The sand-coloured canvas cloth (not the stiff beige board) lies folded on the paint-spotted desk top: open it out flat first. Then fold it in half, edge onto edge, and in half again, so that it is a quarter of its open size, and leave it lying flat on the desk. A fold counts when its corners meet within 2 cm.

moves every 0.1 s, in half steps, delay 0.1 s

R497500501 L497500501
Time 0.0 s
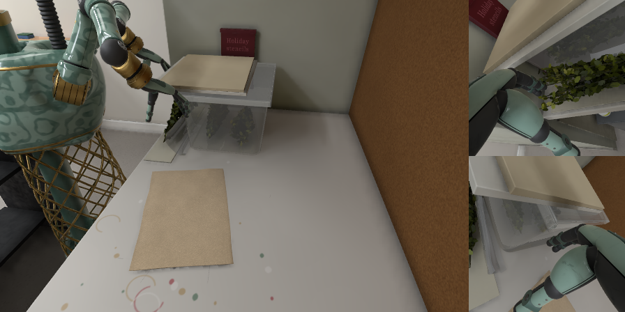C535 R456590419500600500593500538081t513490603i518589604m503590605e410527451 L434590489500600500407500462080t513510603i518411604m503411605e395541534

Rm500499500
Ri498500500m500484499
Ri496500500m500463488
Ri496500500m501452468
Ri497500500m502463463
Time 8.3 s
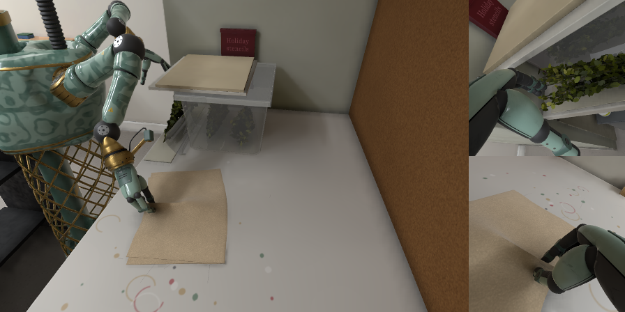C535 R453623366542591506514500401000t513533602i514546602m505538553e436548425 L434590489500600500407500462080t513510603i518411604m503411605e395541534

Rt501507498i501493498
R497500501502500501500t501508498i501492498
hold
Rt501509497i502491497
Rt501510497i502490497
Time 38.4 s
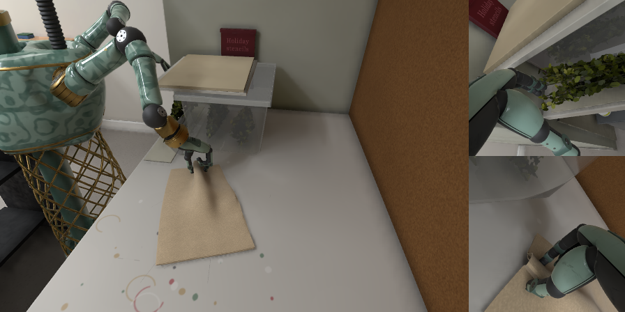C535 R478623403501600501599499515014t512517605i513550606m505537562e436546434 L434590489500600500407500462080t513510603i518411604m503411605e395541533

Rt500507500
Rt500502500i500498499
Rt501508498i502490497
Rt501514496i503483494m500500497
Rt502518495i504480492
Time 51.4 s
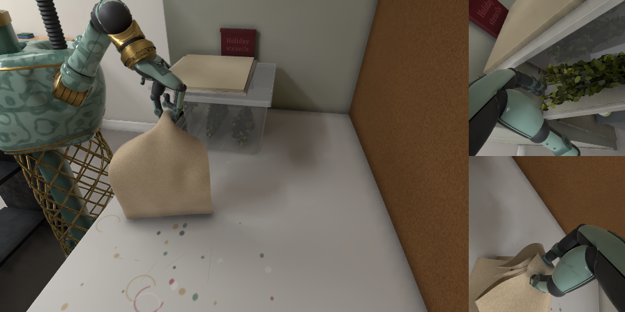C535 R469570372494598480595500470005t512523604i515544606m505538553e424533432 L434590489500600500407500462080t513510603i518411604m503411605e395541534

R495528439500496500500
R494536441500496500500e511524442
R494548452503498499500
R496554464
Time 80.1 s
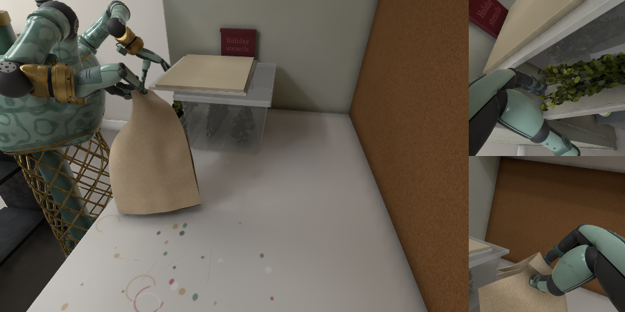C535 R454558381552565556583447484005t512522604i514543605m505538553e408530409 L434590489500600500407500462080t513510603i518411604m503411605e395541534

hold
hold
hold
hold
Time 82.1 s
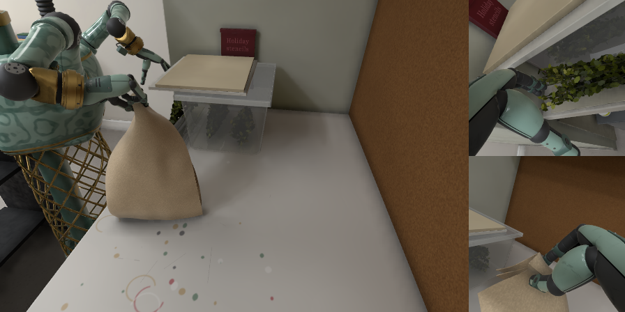C535 R454565378534577555591458504005t512522604i514543605m505538553e410534404 L434590489500600500407500462080t513510603i518411604m503411605e395541534

R497512497492490508500
hold
R497502501499498502500
hold
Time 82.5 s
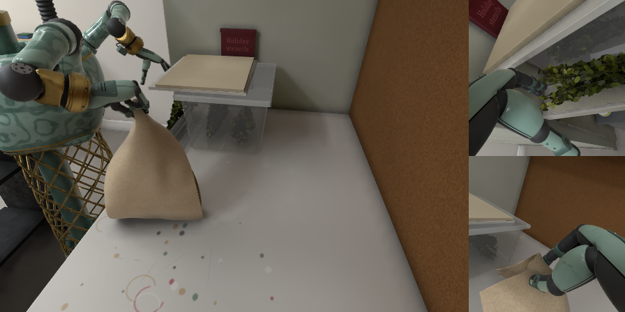C535 R454567377526581553592463511005t512523604i514543605m505538553e412537402 L434590489500600500407500462080t513510603i518411604m503411605e395541534

hold
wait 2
R502520490493502506500
R505540478486504512500
R508550471482504516500
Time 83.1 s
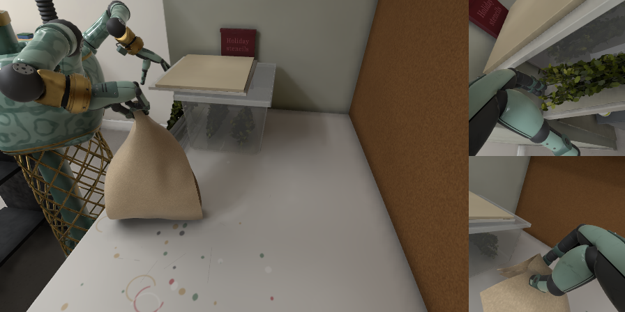C535 R454569376524582552593465512005t512523604i514543605m505538553e412538401 L434590489500600500407500462080t513510603i518411604m503411605e395541534

R509552469480506518500e528530490
R508548471476506516500
R508540475470506516500
R507532477468506515500
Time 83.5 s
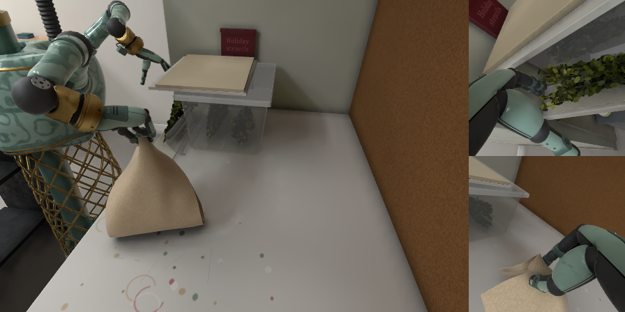C535 R457580369515591538597479512005t512523604i514543605m505538553e417542400 L434590489500600500407500462080t513510603i518411604m503411605e395541534

R507526477466506514500
R505524478467504512500
R504524480469504511500
R505520483475504509500
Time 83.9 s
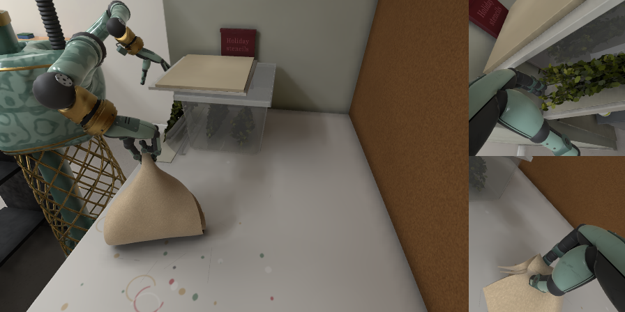C535 R459588362505599511599493512005t512523604i514543605m505538553e423543405 L434590489500600500407500462080t513510603i518411604m503411605e395541534

R503514488482504508500
R500506496490502504500
hold
hold
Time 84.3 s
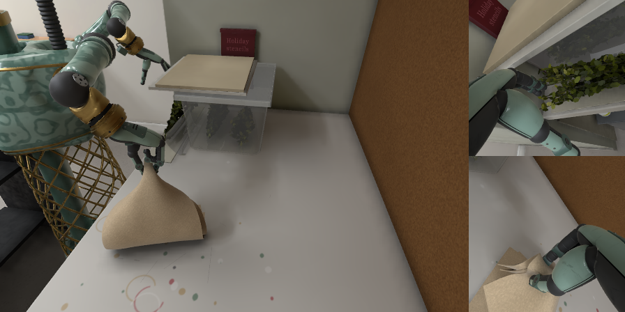C535 R460590359500600500599500510005t512523604i514543605m505538553e425544407 L434590489500600500407500462080t513510603i518411604m503411605e395541534

R501516487496498498500
R506534474492498499500
R509544467488496497500
R510546470488496497500
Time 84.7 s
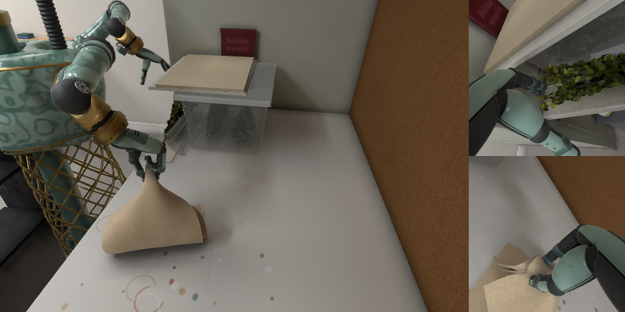C535 R461595355501600496599499512005t512523604i514543605m505538553e425548403 L434590489500600500407500462080t513510603i518411604m503411605e395541534

R505550487487496499500e515528495
R499554508487498499500
R494554524490498498500
R494550530492498499500
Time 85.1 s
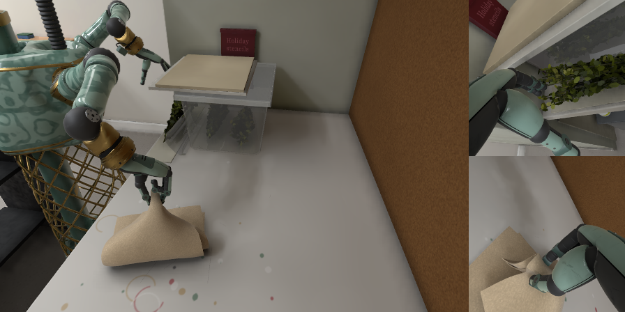C535 R463607353502599487599499514005t512523604i514543605m505538553e429550405 L434590489500600500407500462080t513510603i518411604m503411605e395541534

R494542526494498500500
R494536519496498498500
R495532511
R497528503
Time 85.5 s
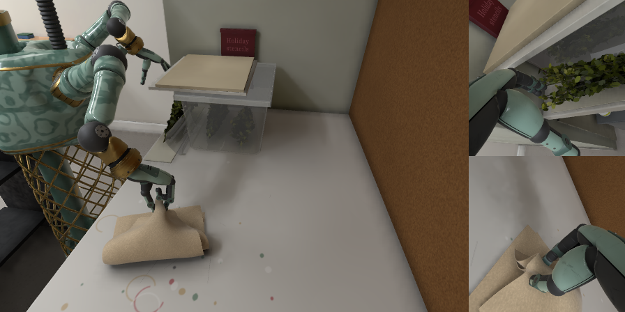C535 R462615358503599483599499515005t512523604i514543605m505538553e430550407 L434590489500600500407500462080t513510603i518411604m503411605e395541534

R497516501
hold
R497500503
hold
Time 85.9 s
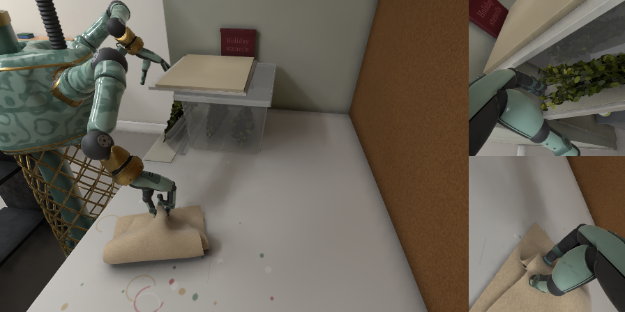C535 R462619358504599483599499515005t512523604i514543605m505538553e430552406 L434590489500600500407500462080t513510603i518411604m503411605e395541534

hold
Ri501491497
Rt501499501i500504501m500500502
Rt501481502i499527503m500500505
Rt501469499i499542498m500498507
Rt500470497i499541496m500499507
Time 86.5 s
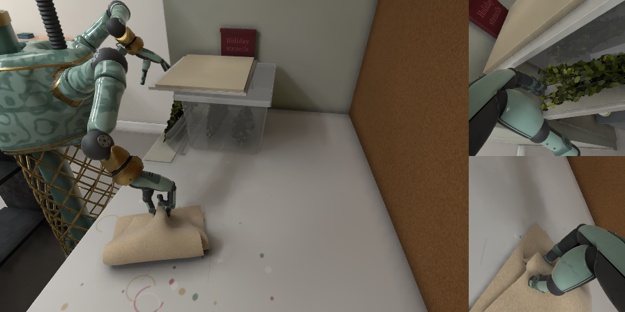C535 R462619358503599483599499515013t512519606i513550607m505538555e430552406 L434590489500600500407500462080t513510603i518411604m503411605e395541534

Ri500524496
Rt500492498m500500503
hold
Rm500500501
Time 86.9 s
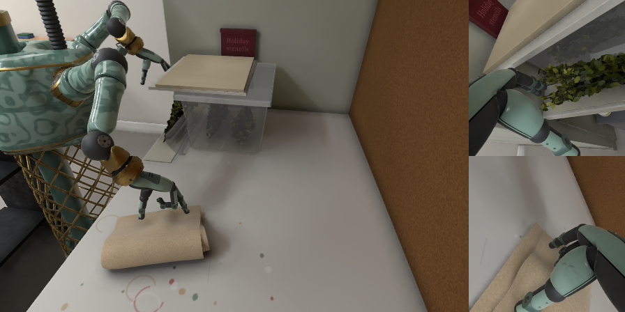C535 R462619358503599483599499515061t513489603i513589604m505536562e430552406 L434590489500600500407500462080t513510603i518411604m503411605e395541534

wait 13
R497496501
R497478501
R497460503e504494512
R497448503
